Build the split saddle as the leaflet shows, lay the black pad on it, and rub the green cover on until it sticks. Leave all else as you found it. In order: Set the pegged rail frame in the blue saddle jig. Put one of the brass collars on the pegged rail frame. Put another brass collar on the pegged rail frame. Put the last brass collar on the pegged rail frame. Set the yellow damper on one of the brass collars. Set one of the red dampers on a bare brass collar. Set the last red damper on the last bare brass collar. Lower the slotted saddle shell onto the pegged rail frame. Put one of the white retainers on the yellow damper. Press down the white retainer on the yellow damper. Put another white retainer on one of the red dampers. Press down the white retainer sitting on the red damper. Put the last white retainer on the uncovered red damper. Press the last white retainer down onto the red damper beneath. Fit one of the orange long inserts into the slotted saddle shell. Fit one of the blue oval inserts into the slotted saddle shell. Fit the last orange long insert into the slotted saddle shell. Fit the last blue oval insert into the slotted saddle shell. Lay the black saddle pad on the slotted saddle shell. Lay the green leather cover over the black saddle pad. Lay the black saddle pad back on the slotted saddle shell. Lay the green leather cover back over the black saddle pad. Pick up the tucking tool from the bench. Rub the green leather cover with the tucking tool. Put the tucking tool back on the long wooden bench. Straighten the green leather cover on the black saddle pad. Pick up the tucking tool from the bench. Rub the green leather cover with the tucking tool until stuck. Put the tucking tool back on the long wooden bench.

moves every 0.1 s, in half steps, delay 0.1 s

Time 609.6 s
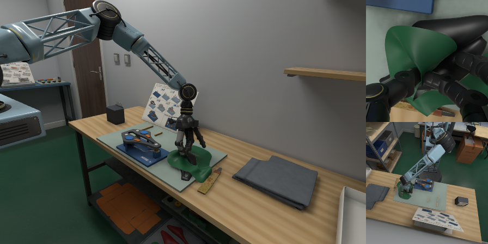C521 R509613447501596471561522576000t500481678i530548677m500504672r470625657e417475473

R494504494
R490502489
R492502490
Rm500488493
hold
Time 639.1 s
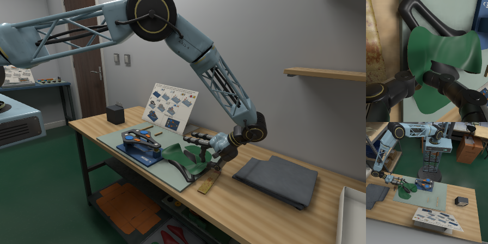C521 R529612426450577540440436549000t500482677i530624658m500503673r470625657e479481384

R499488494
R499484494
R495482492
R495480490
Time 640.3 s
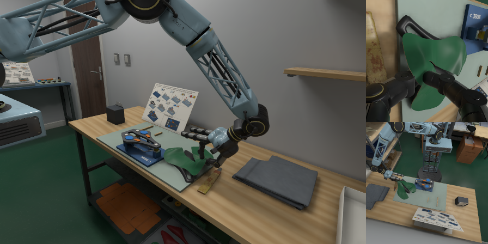C521 R526603417452577541441436550000t500482678i530624658m500503673r470625657e476470378

R495500490
R497500493500502500500
hold
hold
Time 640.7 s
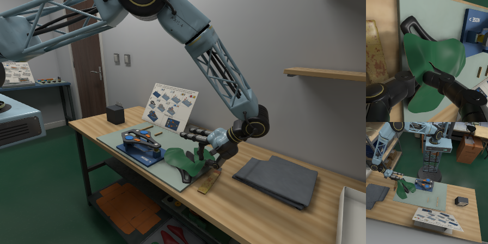C521 R525603415452577542442436551000t500482678i530624658m500503673r470625657e476469377

hold
hold
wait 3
R498498496
R494498494
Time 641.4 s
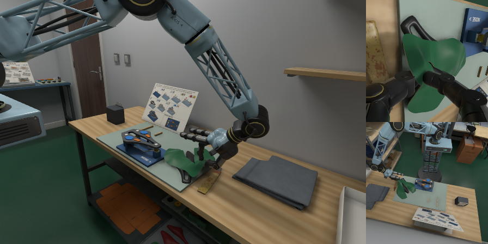C521 R525603415452577542442436551000t500482678i530624658m500503673r470625657e476469377

R491496492500502500500
R489496491500504500500
R489494488500504500500
R485496486500504500500m500490493
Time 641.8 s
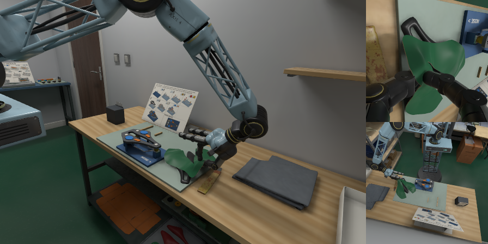C521 R523602413453577543443436552000t500482678i530624658m500503673r470625657e475466375

R484498485500506500500
R485500486500506500500
R487500487500504500500m500489493
R488500490499504502500
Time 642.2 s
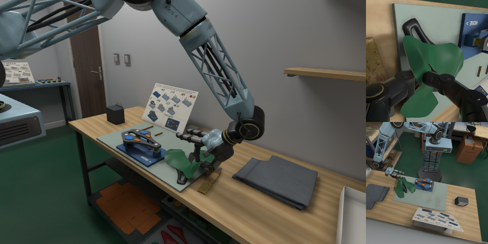C521 R520602410455577545445436554000t500482678i530624658m500503672r470625657e473463373

R489500491499504502500
R493502493500504500500m500489493
hold
R498500499
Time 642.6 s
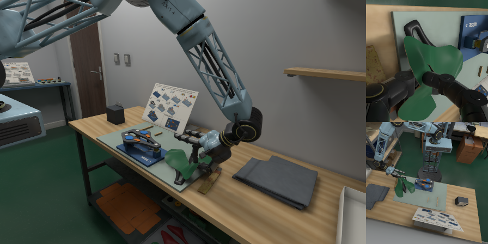C521 R518602408456577546447436556000t500482678i530624658m500503671r470625657e473462371

Rm500489493
Rm500489493
hold
hold
Rm500489493
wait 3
R502500504
R506500506500498500500
R509500508
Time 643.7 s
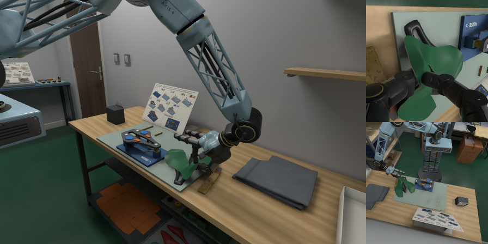C521 R519602408456577546447436556000t500482678i530624658m500502670r470625657e473463372

R510500511500498500500
R513500513500496500500
R515502517500494500500m500489493
R519504519500494500500
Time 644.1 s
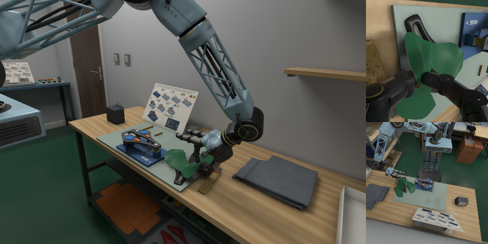C521 R521602411454577545445436554000t500482678i530624658m500501670r470625657e474465374

R518506521500494500500e508522524
R517510522500494500500
R514512523501494498500
R508514517501496498500
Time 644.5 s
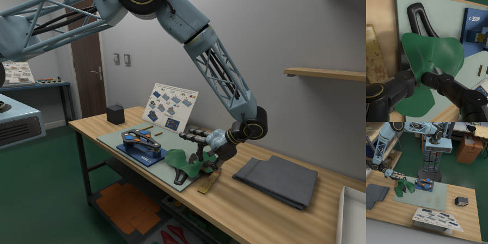C521 R525604415452577542443436551000t500481678i530624658m500501670r470625657e476471378

R506514513498498499500
R501516513
R501516510500500500500
R498512506
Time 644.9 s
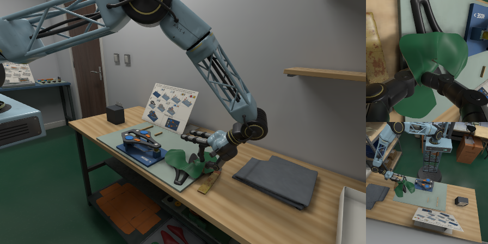C521 R526608418452577541442437551000t500481678i530624658m500501670r470625657e477474380

R500508504
R500504504
hold
hold
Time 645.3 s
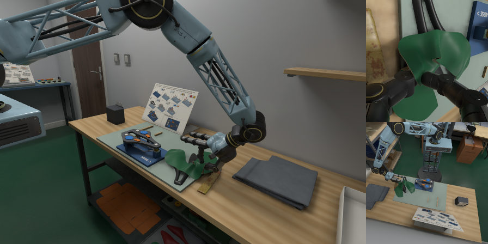C521 R526609419452577541442436551000t500481678i530624658m500501670r470625657e478475380

hold
R496498495500502500500
R492496490500506500500
R488494485500508500500
